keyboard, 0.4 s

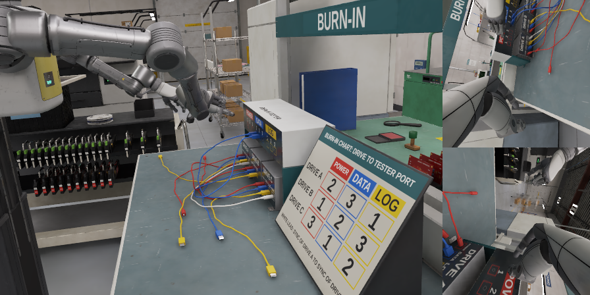R 12 291 1491, 84 48 24, -24 -5 97, 8, tips 16 33 134, 16 69 136, 7 47 79, -11 44 71. L -221 317 1781, 27 82 50, -88 0 47, 15, tips 15 -29 134, 17 -72 135, 7 -47 80, -11 -43 71. Base. Camera 523, -2 28 96, 100 7 0

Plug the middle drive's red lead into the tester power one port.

R> a1
